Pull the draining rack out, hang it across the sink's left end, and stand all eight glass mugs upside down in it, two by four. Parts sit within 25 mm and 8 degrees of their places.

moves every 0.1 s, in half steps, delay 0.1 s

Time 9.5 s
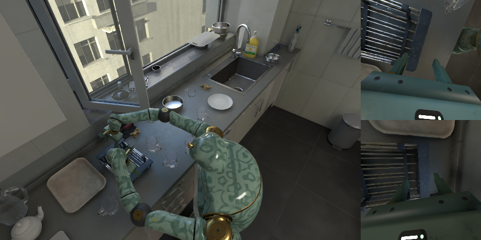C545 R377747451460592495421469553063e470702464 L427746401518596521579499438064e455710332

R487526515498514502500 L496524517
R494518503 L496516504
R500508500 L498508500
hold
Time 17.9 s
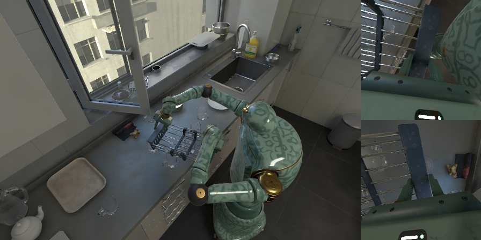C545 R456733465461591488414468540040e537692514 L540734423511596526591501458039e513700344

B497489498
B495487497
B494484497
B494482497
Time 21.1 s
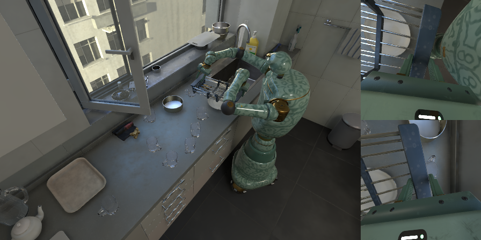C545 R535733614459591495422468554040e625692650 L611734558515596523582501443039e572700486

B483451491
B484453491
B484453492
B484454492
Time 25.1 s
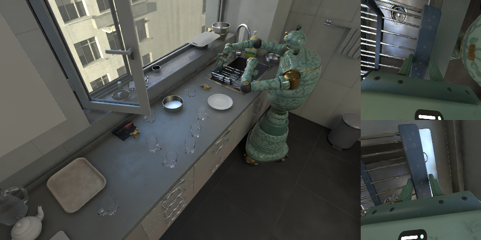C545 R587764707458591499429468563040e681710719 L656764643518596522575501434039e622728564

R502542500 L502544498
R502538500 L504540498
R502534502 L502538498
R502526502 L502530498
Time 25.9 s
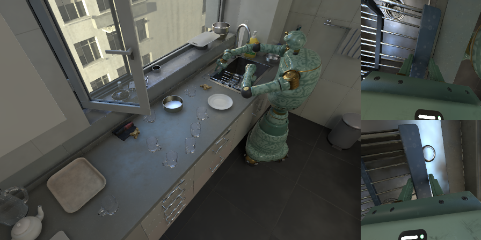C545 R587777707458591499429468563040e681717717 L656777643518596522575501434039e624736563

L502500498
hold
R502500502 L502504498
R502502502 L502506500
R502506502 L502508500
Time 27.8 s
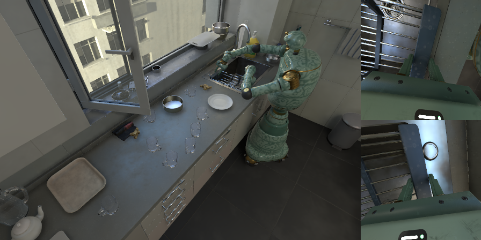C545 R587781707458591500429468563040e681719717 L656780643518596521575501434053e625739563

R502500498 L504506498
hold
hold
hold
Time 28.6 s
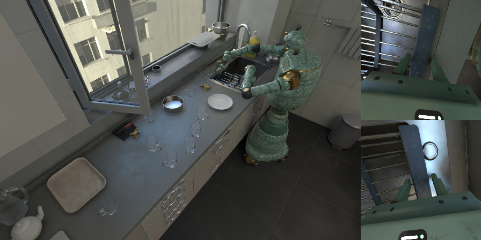C545 R587779707459591500429468563083e681718717 L656779643518596521575500434060e625738563

R500444500 L500446502500500502540
R500424500 L500424500500500500519
R502408500 L502408500
R506404497 L502404500e485430514
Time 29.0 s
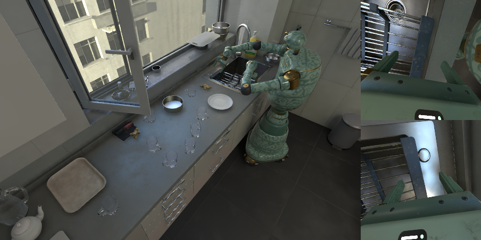C545 R587763707459591500429468563090e681709719 L656763643517596522575501434110e621726565

R512410495 L502410502e489434513
R525428489 L502428502e493444507
R537450486 L502450500e496460502
R537472486 L502474500e498480500
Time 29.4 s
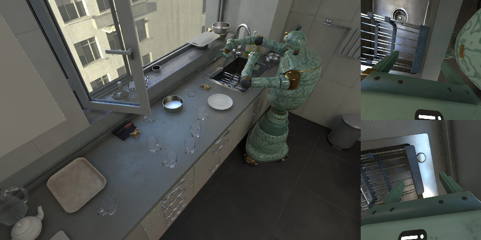C545 R592747705458591500429468563090e685700723 L656748643517596521575501434110e620713567

R531490487 L500490500e500494502
R517498492
hold
hold
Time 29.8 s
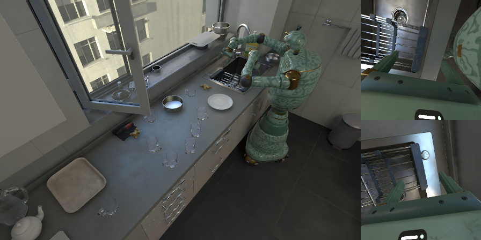C545 R596746703459591500429468563090e688699725 L656746643517596521575501434110e620713567

hold
B500501500
B501505499
B503511499
B504516498
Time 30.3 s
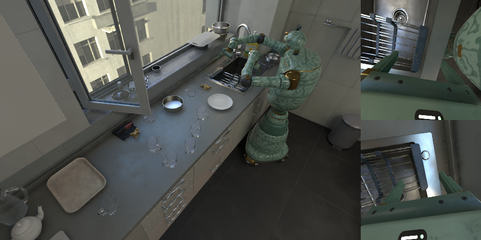C545 R595746702459591500429468563090e687699723 L655746642517596521575501434110e618713565

B505521498
B507527497
B508532496
B509536495
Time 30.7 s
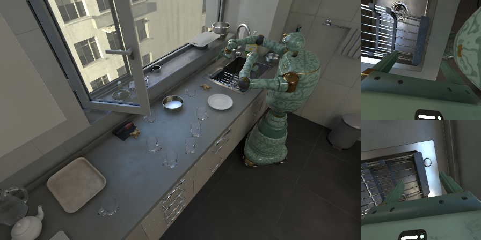C545 R589746694459591500430468564090e681699714 L648746633518596521574501433110e611713557

B510541495
B511546495
B512550494
B514553494
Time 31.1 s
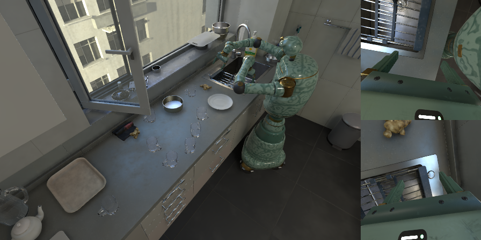C545 R577746677459591501431468565090e671699698 L635746615518596521573501431110e598713542

B515556493
B515560493
B515563493
R502498496 B516565493
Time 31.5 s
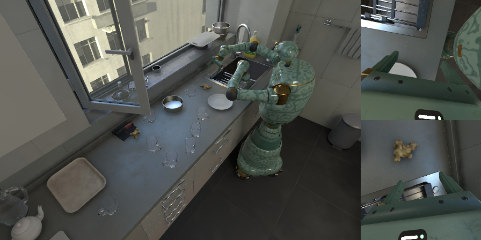C545 R564746660459591502433468567090e657699677 L621746597518596520571501430110e580713523

B517566492
B518568492
B518569492
B517570491
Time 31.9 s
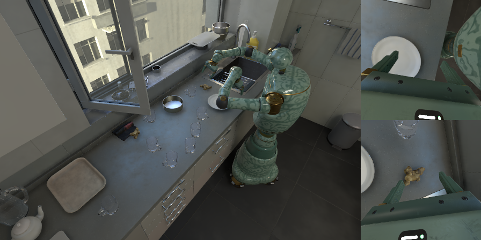C545 R547746639459591503434468568090e640699654 L602746575519596520570501428110e560713501

B517570491
B518570492
B518569492
B517568492
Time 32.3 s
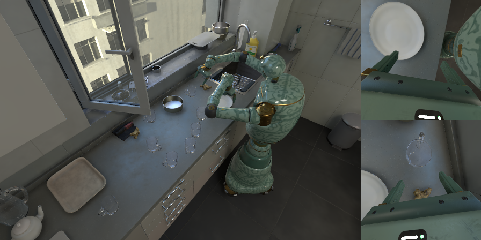C545 R526746615459591504436468570090e622699631 L579747549520596519568501426110e538713480

B516566492
B516564493
B516562493
B515560493
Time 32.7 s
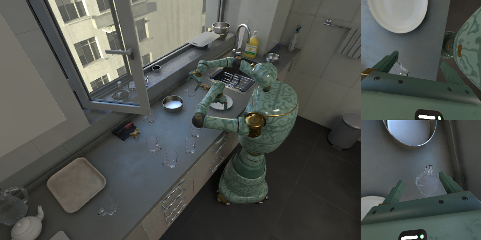C545 R511746598459591505438468571090e605699609 L563746531520596519566501425110e518713460

B514556493
B513553494
B512549494
B511545494
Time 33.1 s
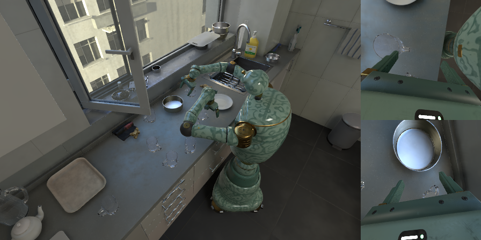C545 R497746583459591506439468573090e591699592 L547746515520596519565501424110e500713444

B510540495
B509536496
B508531497
B507526497
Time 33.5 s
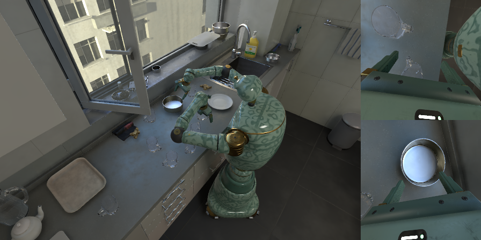C545 R487746572459591506440468573090e581699580 L536746503521596518564501423110e488713434

B505520498
B504515498
B502510499
hold
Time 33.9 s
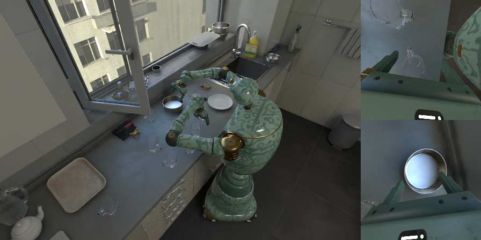C545 R482746568459591507440468574090e576699575 L531747498521596518563501422110e483713429

hold
hold
hold
hold
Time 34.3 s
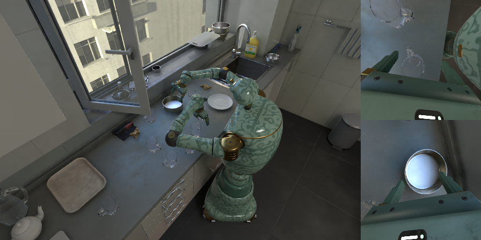C545 R482746568459591507441468574090e576699575 L531746499521596518563501422110e483713429

hold
hold
L493500491498500502500
L479500476496500504500
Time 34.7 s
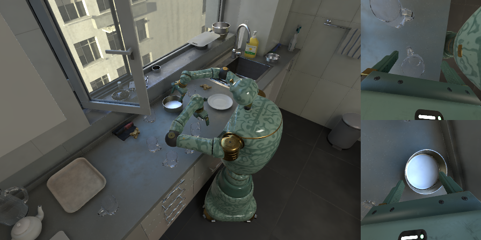C545 R482746568459591507441468574090e576699575 L531747498520596518563501422110e483712429

L462500458493498509500
L446502441489498511500
L432502428485498514500
L426502421483498516500e491480429
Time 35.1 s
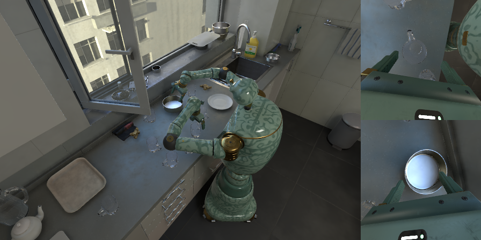C545 R482746568459591507440468574090e576699575 L519747486512599511564501423110e480708417

L423502417483498516500
L421502417483500516500
L421502417484498518500
L421500417484498518500
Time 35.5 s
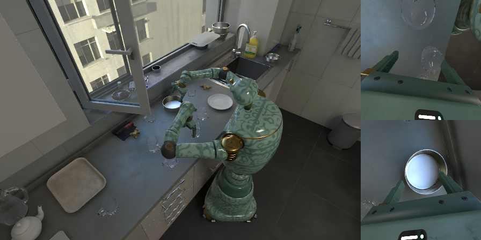C545 R482746568459591507440468574090e576699575 L501748468499600499565500424110e480704400

L423500417484498518500
L423500417482498518500e511496435
L421500417482498518500e514500438
L421502417484498518500e516502444
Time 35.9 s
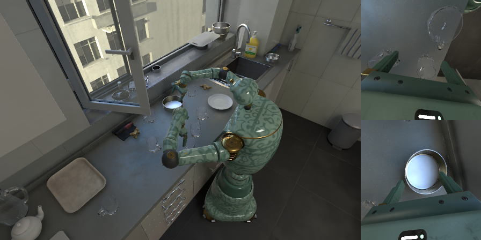C545 R482746568459591507440468574090e576699575 L484748450487598487566499425110e483703385

L421500417484498518500e518504442
L421500415484498518500e519510450
L421500417484498518500
L421500417484498518500
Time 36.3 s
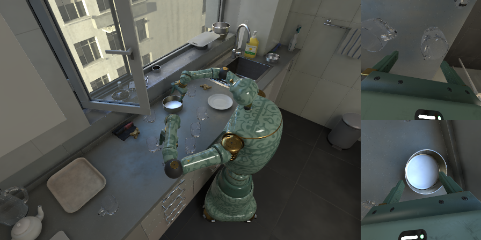C545 R482746568459591507440468574090e576699575 L466748432475594476567499426110e487705373

L421498417482498518500
L421498417482498518500
L421498417484498518500
L421498417484498518500
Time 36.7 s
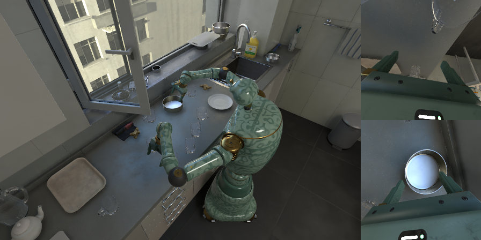C545 R482746568459591507441468574090e576699575 L449748414464586464569498427110e491709365

L421498417484498518500
L421498417484498518500
L421498417484498518500
L423498417484500520500
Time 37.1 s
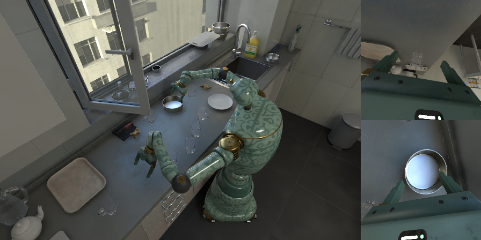C545 R482746568459591507441468574090e576699575 L431748396455576454570498429110e495712360

L424496419484500520500
L422496419484498518500
L422496419484498518500
L424496421484500520500
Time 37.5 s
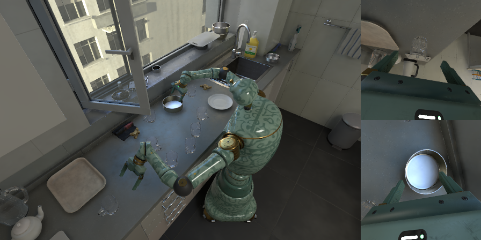C545 R482746568459591507441468574090e576699575 L414748378447564444572499430110e496714359

L430500425484500518500
L437504434485500516500
L451512451489500513500
L469516467493500509500
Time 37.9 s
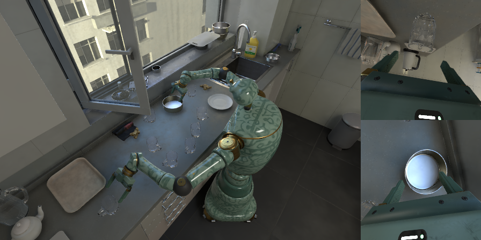C545 R482746568459591507441468574090e576699575 L400749364441552438572500431110e495716360

L484516485
L496514496
hold
hold
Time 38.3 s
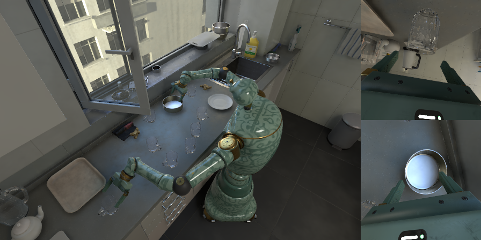C545 R482746568459591507440468574090e576699575 L398752362440550437572500431110e495717361

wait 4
L502500502
hold
hold
hold
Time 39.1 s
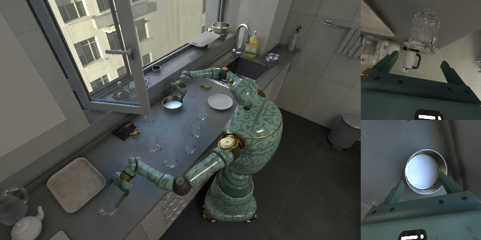C545 R482746568459591507440468574090e576699575 L398752362440550438572500431110e495717361

L500502498
L498508498500498502500
L494516497
L491524493500498500500
L489530489
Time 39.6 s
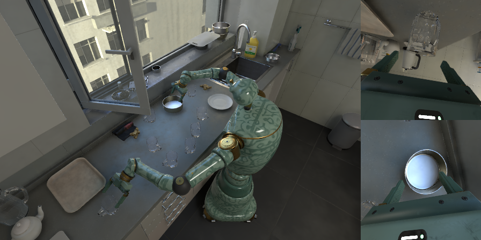C545 R482746568459591507440468574090e576699575 L397756361441550437573500432110e494719363

L487532487498498500488
L486530485
L488528485e493502513
L491524487
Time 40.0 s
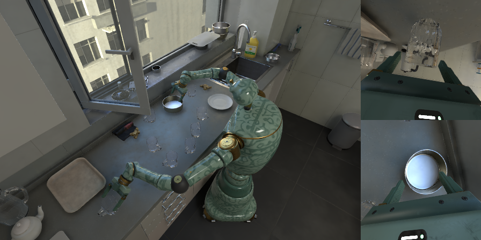C545 R482746568459591507440468574090e576699575 L394763358442550436574500433098e492721366

L493516491
L495512492
L495508494500500500460
L498504498500500500460
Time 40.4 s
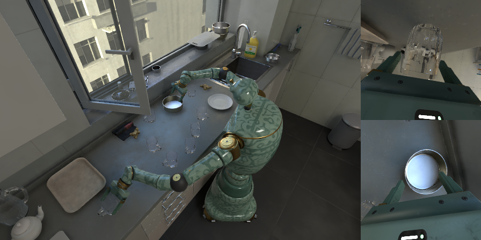C545 R482746568459591507440468574090e576699575 L392766356442550436574500433098e491722368

L502500500500500500460
L502500500
hold
L500498500502500500460
